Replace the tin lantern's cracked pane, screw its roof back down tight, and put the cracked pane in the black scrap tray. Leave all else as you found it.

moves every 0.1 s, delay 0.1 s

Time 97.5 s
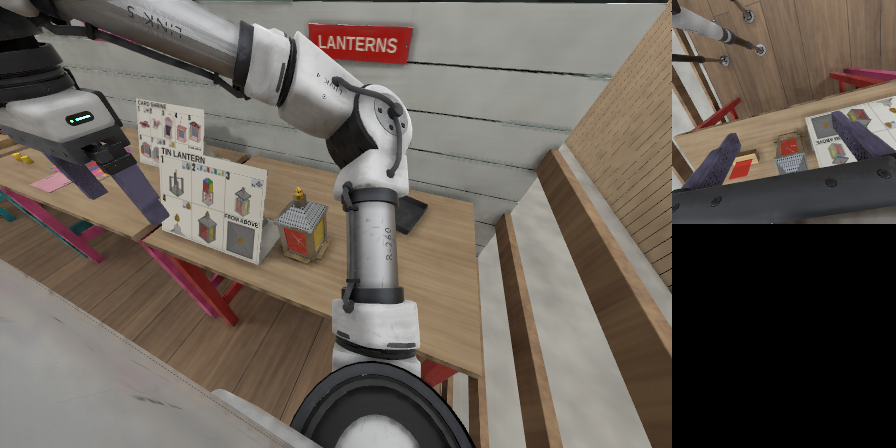C545 R436547306500600500408500540110e513531324

hold
B500502500
B499507500
B498515500
B497524500
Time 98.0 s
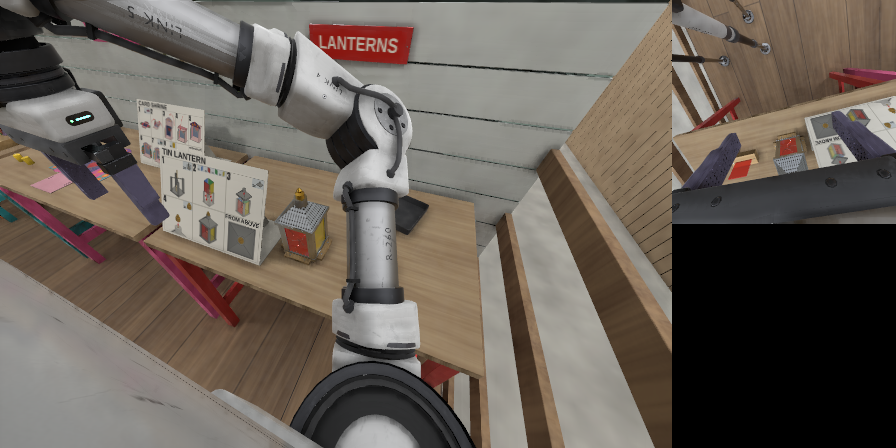C545 R436547306500600500408500540110e513531324

B496531500
B495536500
B495539500
B495541500
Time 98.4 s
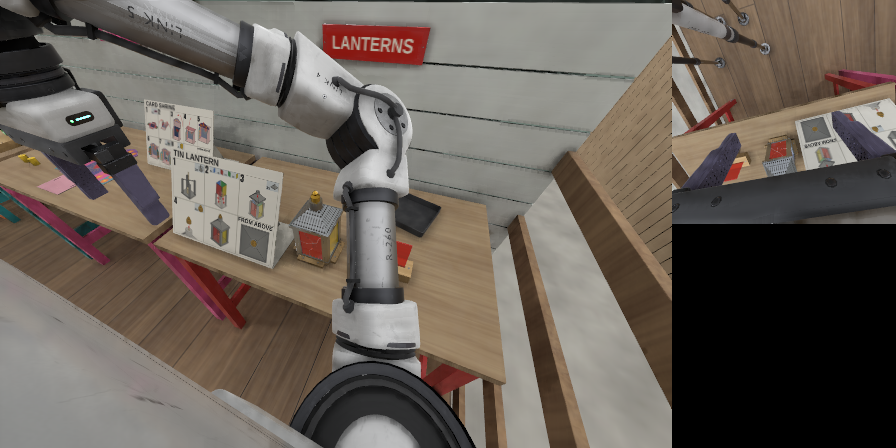C545 R436547306500600500408500540110e515531323

B494542500
B494542500
B495539500
B496535500
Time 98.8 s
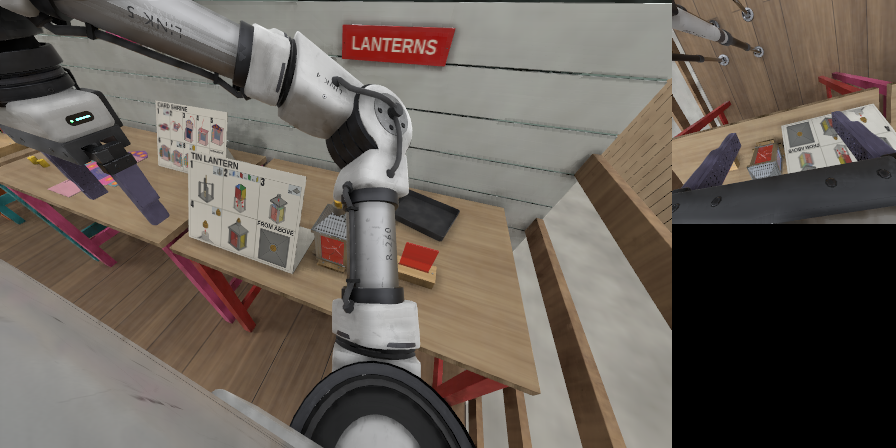C545 R436547306500600500408500540110e515531323

B496529500
B497523500
B498516500
hold
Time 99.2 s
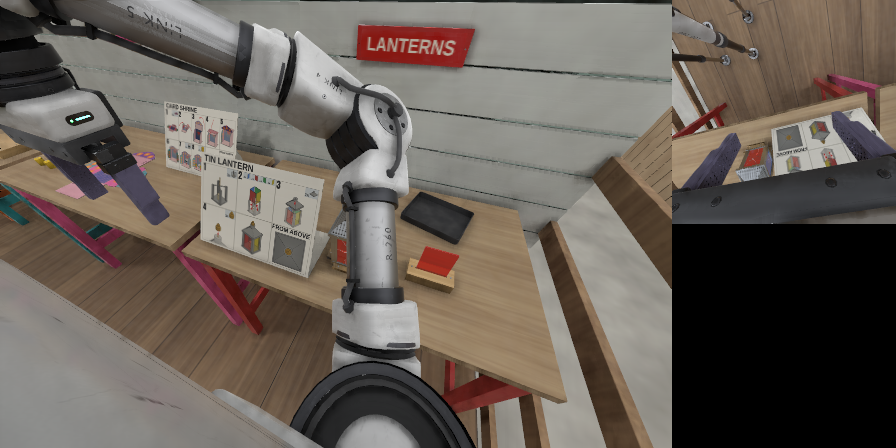C545 R436547306501600500408501540110e514531324

hold
hold
hold
hold
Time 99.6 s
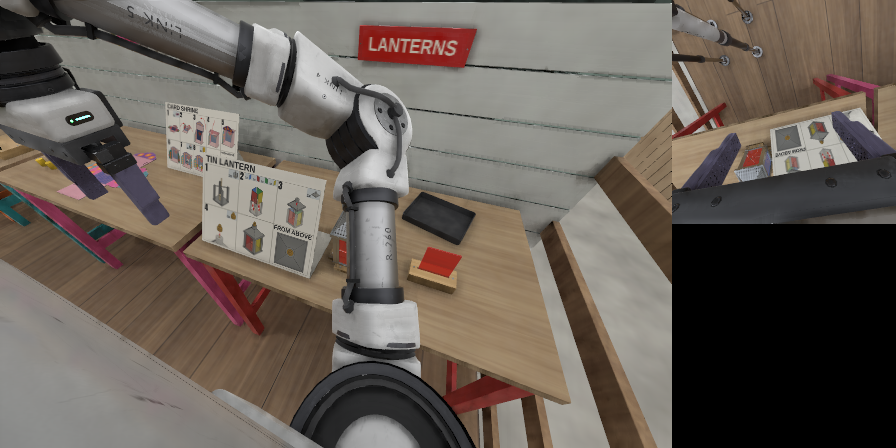C545 R436547306500600500408500540110e513531324

hold
hold
R507502505500505500460
R515506511500511500460
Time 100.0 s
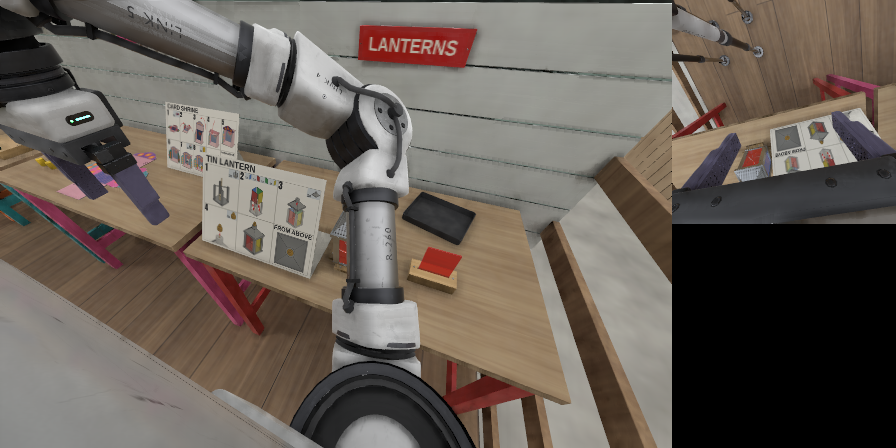C545 R436547306500600500408500540110e513531324

R526510519500520500460
R534512525500526500500
R540514529500531500460
R542515531500532500473
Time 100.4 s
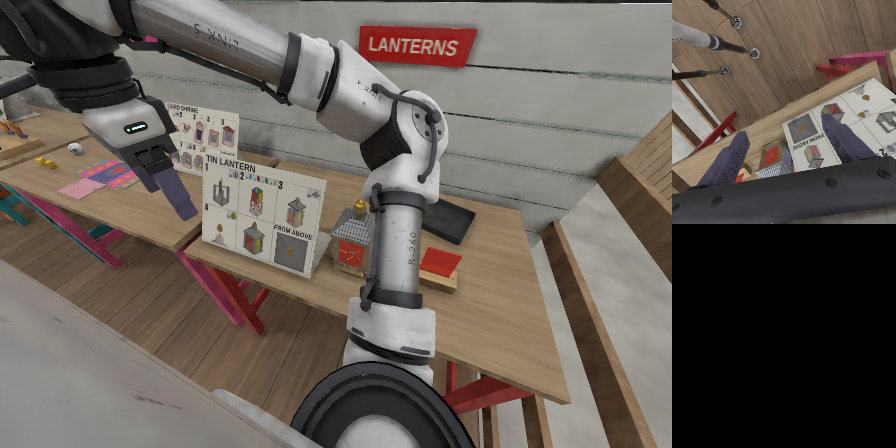C545 R447551314500600500424500565080e524532323

R543516532500533500500
R543516531500533500500
R543516531500533500500
R542517531500533500500
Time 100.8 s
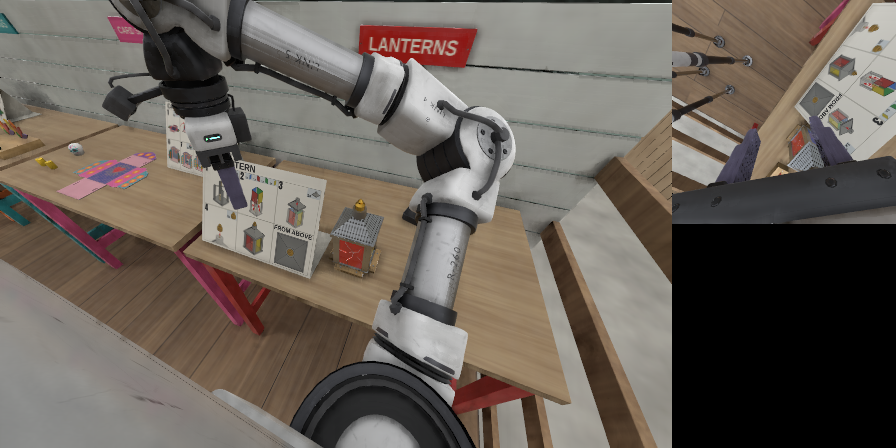C545 R462557325500600500456500590060e544535319

R542518531500533500500
R542519531500533500500
R542520530500532500500
R542520531500532500500
